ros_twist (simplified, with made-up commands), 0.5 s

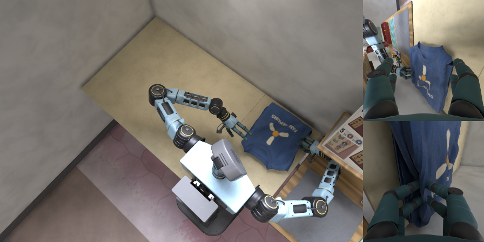R 540 -188 57, -1 82 -57, -1 57 82, 0, tips 18 -10 127, 19 7 127, -19 10 128, -19 -7 127. L 319 72 170, 3 -79 -61, -3 61 -79, 112, tips 19 66 131, 19 -66 131, -19 -66 131, -19 66 131. Base. Camera -130 -108 1700, 18 29 -94, 69 -72 -9

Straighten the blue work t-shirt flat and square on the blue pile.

right_twist: {linear: {x: 0.001, y: 0.000, z: -0.009}, angular: {x: -0.14, y: 0.00, z: 0.00}}
right_gripper: {position: 0.000}
right_thumb: {thumb_x: 0.000, thumb_y: 0.000, thumb_z: 0.000}
right_index: {index_x: 0.000, index_y: 0.000, index_z: 0.000}
right_middle: {middle_x: 0.000, middle_y: 0.000, middle_z: 0.000}
right_ring: {ring_x: 0.000, ring_y: 0.000, ring_z: 0.000}
left_twist: {linear: {x: 0.000, y: 0.000, z: 0.000}, angular: {x: 0.00, y: 0.00, z: 0.00}}
left_gripper: {position: 0.112}
left_thumb: {thumb_x: 0.000, thumb_y: 0.000, thumb_z: 0.000}
left_index: {index_x: 0.000, index_y: 0.000, index_z: 0.000}
left_middle: {middle_x: 0.000, middle_y: 0.000, middle_z: 0.000}
left_ring: {ring_x: 0.000, ring_y: 0.000, ring_z: 0.000}
cmd_vel: {linear: {x: 0.000, y: 0.000}, angular: {z: 0.000}}
